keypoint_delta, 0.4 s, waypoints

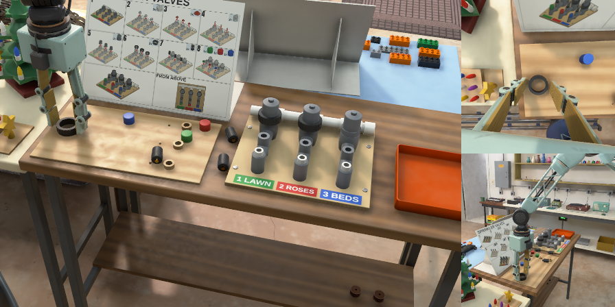R -374 822 1123, 0 100 0, 93 0 -38, 69. Base. Camera 1662, 2 63 77, 100 -3 0

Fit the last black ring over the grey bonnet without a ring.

R500504500500500500500500500 B500500500
